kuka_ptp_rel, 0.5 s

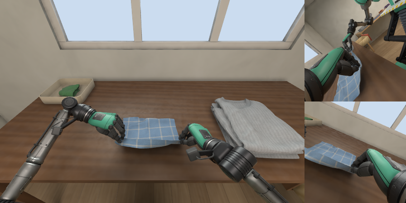R joints -3 40 -19 138 9 -54 51, 437 -121 894, 32 34 -89, 94 -1 34, 0, tips 15 38 126, 20 52 126, 4 51 126, -12 47 121, -28 49 109. L joints 31 27 -13 86 99 -101 -78, 438 132 894, -13 -48 -87, 23 84 -49, 0, tips 12 -40 124, 22 -47 125, 4 -50 127, -13 -47 121, -28 -48 109. Torso joints 258. Base. Head 0 32. Camera 138 0 1323, 78 0 -62, 0 -100 0

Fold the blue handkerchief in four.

R: PTP_REL {A1 0.47, A2 -0.20, A3 -0.26, A4 -0.73, A5 0.07, A6 0.32, A7 -0.17}
R: GRIP(0.3)
L: PTP_REL {A1 0.77, A2 -0.33, A3 -0.38, A4 -1.43, A5 -0.20, A6 -0.16, A7 -0.44}
SET_base({forward -56.9, left 0.0, turn_left 0.00})
